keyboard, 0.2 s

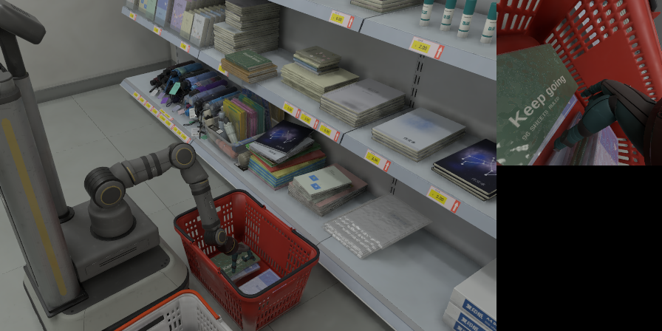R -18 1286 1227, 13 98 -16, 78 -1 63, 61, tips 13 -11 103, 13 89 104, 5 36 63. Base. Camera 1378, 0 56 83, 100 0 0

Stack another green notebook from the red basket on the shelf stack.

> index 1 0 0 middle 0 -1 5
